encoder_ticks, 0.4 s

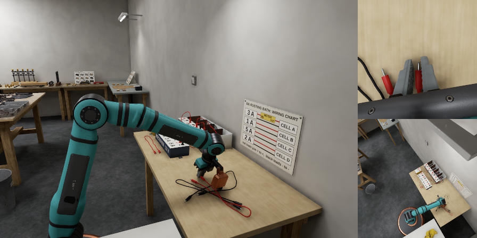R joints 16 11 103 24 74 64, 714 -100 18, -1 40 -92, 100 2 0, 14. Camera 76 -890 619, 51 81 -28, 85 -53 1
2232,2178,3223,2316,2889,2779,14

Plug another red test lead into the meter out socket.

2232,2174,3218,2315,2895,2783,14
